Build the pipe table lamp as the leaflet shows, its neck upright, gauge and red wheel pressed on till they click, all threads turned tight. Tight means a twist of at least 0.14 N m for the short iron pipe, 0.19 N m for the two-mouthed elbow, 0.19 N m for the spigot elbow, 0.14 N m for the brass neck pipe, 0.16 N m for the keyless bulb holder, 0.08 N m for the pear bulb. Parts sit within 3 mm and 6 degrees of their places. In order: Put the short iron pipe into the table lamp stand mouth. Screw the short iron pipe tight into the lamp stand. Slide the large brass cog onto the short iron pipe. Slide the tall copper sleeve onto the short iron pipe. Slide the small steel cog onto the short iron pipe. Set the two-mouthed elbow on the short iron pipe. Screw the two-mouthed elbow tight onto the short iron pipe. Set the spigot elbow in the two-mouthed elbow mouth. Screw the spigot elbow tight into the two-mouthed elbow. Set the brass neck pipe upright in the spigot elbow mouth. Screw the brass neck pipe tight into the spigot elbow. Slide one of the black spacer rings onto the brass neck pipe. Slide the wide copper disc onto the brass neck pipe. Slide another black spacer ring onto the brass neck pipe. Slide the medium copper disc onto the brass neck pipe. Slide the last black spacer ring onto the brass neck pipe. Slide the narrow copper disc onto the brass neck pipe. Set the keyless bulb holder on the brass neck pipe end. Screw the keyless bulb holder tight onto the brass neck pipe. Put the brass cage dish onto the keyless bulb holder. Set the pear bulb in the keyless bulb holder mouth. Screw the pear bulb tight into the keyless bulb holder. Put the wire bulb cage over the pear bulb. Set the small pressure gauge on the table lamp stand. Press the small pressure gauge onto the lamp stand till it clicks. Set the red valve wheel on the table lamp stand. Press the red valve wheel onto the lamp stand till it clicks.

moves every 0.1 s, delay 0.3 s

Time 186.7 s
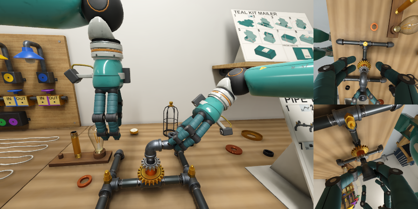C514 R513542319425562477504470405014t500485644i512512646m488522647e584496264 L476530316500600500492500600046t500532645i512469646m488469647e404470296 E514515

Rt500497499i500503499m500503499
Rt500487500i500516499m500510498
Rt500486500i500517499
Rt500490501i500514500m500505500
Ri500504500m500499500
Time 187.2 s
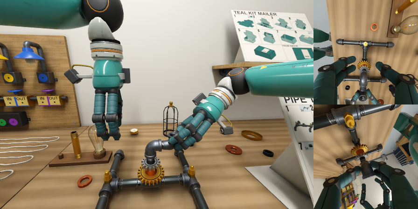C514 R513541319424561477505470405024t500481644i512518647m488526648e584496264 L476530316500600500492500600046t500532645i512469646m488469647e404470297 E514515

Ri500499501
hold
hold
hold
R508493502 L491499506500502500500t500497500i500504500m500504500
R517485505 L480499514500504500500t500496500i500505500m500505500
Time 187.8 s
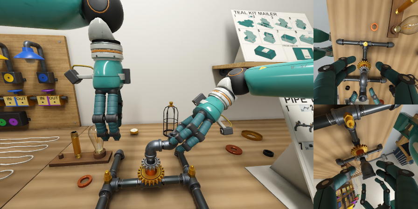C514 R513541319424561477504469405047t500468645i512532647m488532646e584496264 L476530316500600500492500600046t500532645i512469646m488469647e404470297 E514515

R524479508502499498500 L468499522500507499500t500496500
R528478507504497495500 L460499527500510499500t500495499i500503499m500504499
R533477501509495491500 L455498530501513500500t500499500i500501500m500501500
R536479493512493487500 L454498531501515500500t500494499i500505499m500505499
R537484483514491483500 L453498532500516500500t500501501i500500501m500499501
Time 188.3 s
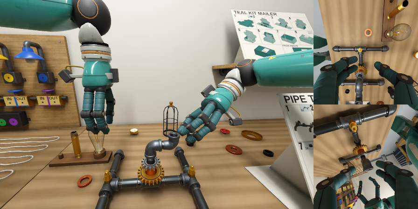C514 R521535322426563477505471404046t500468645i512531647m488531646e586492264 L465530323500600500500500600037t500528645i512474646m488474647e398470294 E514515

R534490475514489481500 L454498532500516501500e489495491
R532493471514487480500 L457500530501514501500
R532493470514486480500 L462503527501513500500m500499500
R532494469513486479500 L470514520500510500500i500499500
R533494468511486479500 L480521513501508500500
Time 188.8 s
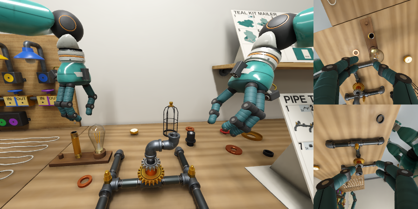C514 R540527314451586485515491402046t500468645i512531647m488531646e601479257 L441529340500600500527500596035t500527645i512475647m488475647e389469287 E514515

R533494468509486480500 L490523507501506501500
R532494469507487482500 L496520503501504501500
R526496476504491487500 L500512501
R518497484502495492500
R509498492
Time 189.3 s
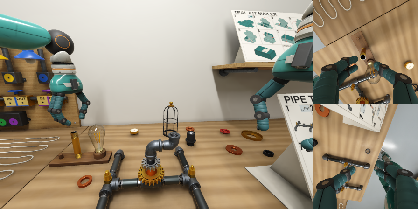C514 R559524297489599498540502408046t500468645i512531647m488531646e614466244 L429538348500600500542500591036t500527646i512474647m488474647e387472286 E514515

hold
hold
hold
R500500500 L499507496
L498514493499500500500
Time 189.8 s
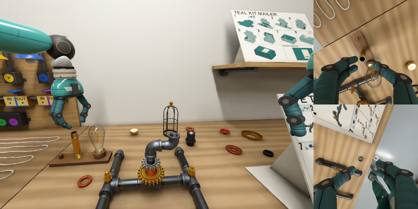C514 R566523291499600500546501411046t500468645i512531647m488531646e618462238 L429540348500600501543500590036t500527646i512474647m488474647e387474287 E514515

L498521495
L499522499
L500520500
L500513500
L500507500
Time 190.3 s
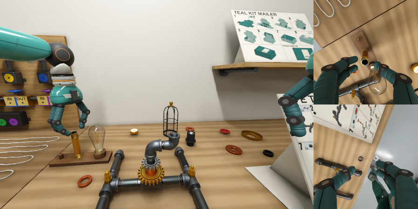C514 R566523291499600500546500411046t500468645i512531647m488531646e618462238 L428547346500600500543501590036t500527646i512474647m488474647e386476286 E514515

hold
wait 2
Lt500495500i500506500m500505500
hold
Lt500495500i500506500m500505500
Lt500495500i500506500m500506500
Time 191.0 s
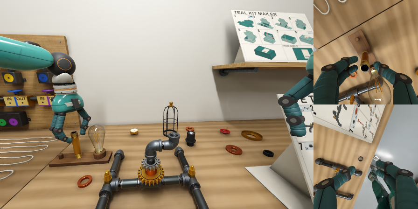C514 R566523291499600500546500411046t500468645i512531647m488531646e618462238 L428552347500600500543500590036t500527646i512474647m488474647e387479286 E514515

Lt500495500i500506500m500505500
Lt500495500i500506500m500506500
Lt500495500i500506500m500506500
Lt500495500i500506500m500506500
Lt500500499i500501500m500506500
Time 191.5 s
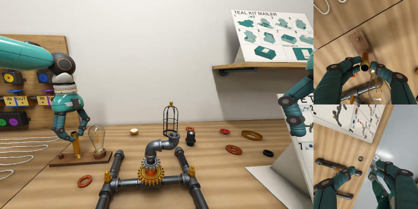C514 R566523291499600500546500411046t500468645i512531647m488531646e618462238 L428552347500600500543500590019t500519646i512484647m488482647e387479286 E514515

Lt500490496i500508496m500507497
Lt500480491i500515493m500514494
Lt500478490i500516493m500514493
Lt500481491i500514494m500513494
hold
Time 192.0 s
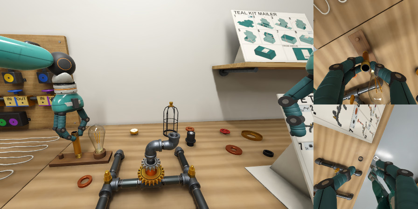C514 R566523291499600500546500411046t500468645i512531647m488531646e618462238 L428552346500600500543500590012t500517645i512487647m488487647e387479286 E514515

Lt500482492
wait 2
L500493500e499493500
L500486500500499500500
L500476500500496500500
L501465498500490500500t500481491i500515493m500514493
L506457492500476500500t500479489i500517492m500516492
